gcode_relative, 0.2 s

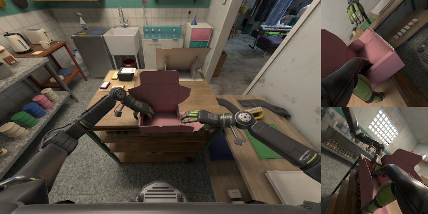R 396 -160 81, 14 52 -84, 23 81 54, 96, tips 15 -12 123, 21 104 125, 4 107 125, -13 107 122, -28 104 102. L 494 106 18, 7 0 -100, 2 100 0, 67, tips 15 -6 124, 21 -87 126, 4 -88 125, -13 -89 121, -27 -91 109. Base. Head 0 48. Camera 97 0 563, 67 0 -74, 0 -100 0

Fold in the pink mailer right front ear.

T1 G91 G1 X-0.1 Y15.8 Z-6.2 A1.4 B0.3 C0.0 S96.0
T2 G91 G1 X-0.4 Y-0.2 Z0.2 A0.0 B0.0 C0.0 S71.7
T2 M100 (index) -0.3 -1.2 -0.5
